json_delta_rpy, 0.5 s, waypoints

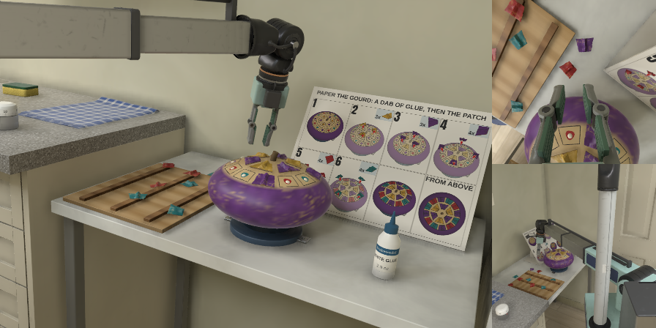R 741 550 957, -11 17 -98, 98 15 -9, 24. Base. Camera 683 -514 1215, 3 96 -29, 100 -1 8

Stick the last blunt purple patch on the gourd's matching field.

{"arm": {"position": {"x": 2.9, "y": 73.0, "z": -100.4}, "rotation": {"roll": -18.7, "pitch": -7.3, "yaw": 3.5}}, "base": {"forward": -0.1, "left": 0.1, "turn_left": 0.0}}
